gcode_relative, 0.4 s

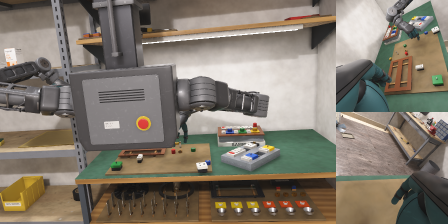R 379 -124 102, 0 0 -100, -70 71 0, 38, tips 15 11 124, 15 83 125, 6 44 75, -10 40 66. L 321 383 329, 1 1 -100, -51 86 0, 96, tips 15 12 123, 21 -106 124, 4 -106 125, -13 -107 122. Base. Camera -924 -256 538, 97 13 -21, 12 -99 -8

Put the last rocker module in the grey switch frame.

T1 G91 G1 X-1.6 Y73.1 Z-0.8 A0.0 B0.0 C16.2 S38.1
